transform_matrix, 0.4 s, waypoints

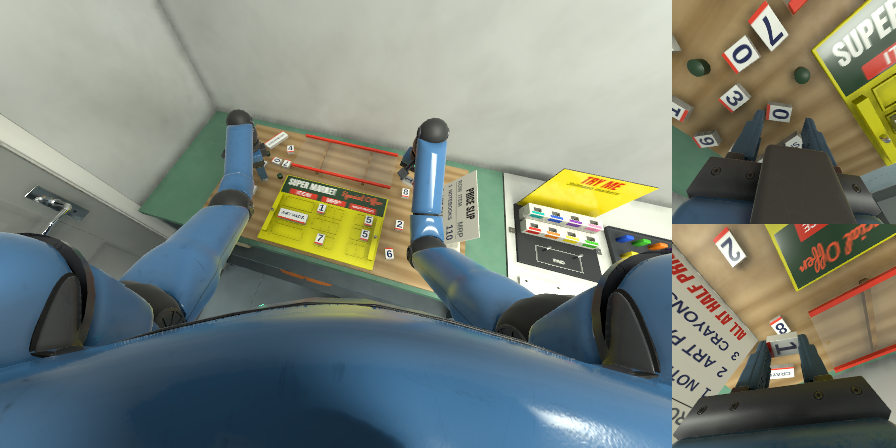R 601 -248 945, 10 -4 -99, 55 84 2, 39. L 674 315 884, -1 0 -100, -91 -41 1, 54. Base. Camera 94 2 1591, 44 1 -90, 3 -100 0
right matrix: -0.831 0.547 0.102 0.601 0.546 0.837 -0.038 -0.248 -0.106 0.024 -0.994 0.945; gripper: 0.039
left matrix: 0.406 -0.914 -0.006 0.674 -0.914 -0.406 -0.004 0.315 0.001 0.007 -1.000 0.884; gripper: 0.054
base: 0.000 0.000 0.000

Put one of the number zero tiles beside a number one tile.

right matrix: -0.478 0.864 0.155 0.570 0.869 0.492 -0.060 -0.137 -0.128 0.106 -0.986 0.945; gripper: 0.030
left matrix: 0.422 -0.906 0.002 0.679 -0.906 -0.422 -0.004 0.323 0.005 -0.001 -1.000 0.885
